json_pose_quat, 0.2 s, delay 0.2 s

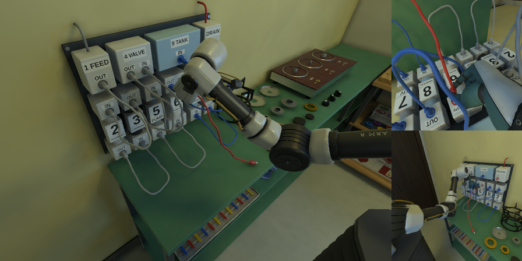R 603 -454 1087, 26 -86 -44, 39 51 -76, 2, tips 15 35 125, 16 60 126, 6 45 62, -10 42 56, -22 42 51. Base. Camera 436 169 1481, 17 -72 -67, -97 -24 1
{"arm": {"position": [0.603, -0.454, 1.087], "rotation": [0.215, 0.109, 0.842, -0.482], "gripper": 0.002, "thumb": [0.015, 0.035, 0.125], "index": [0.016, 0.060, 0.126], "middle": [0.006, 0.045, 0.062], "ring": [-0.010, 0.042, 0.056], "little": [-0.022, 0.042, 0.051]}, "base": [0.000, 0.000, 0.000]}

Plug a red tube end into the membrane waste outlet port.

{"arm": {"position": [0.617, -0.468, 1.085], "rotation": [0.216, 0.110, 0.842, -0.481], "gripper": 0.000, "thumb": [0.017, 0.051, 0.120], "index": [0.018, 0.045, 0.121], "ring": [-0.011, 0.041, 0.057], "little": [-0.021, 0.041, 0.051]}}
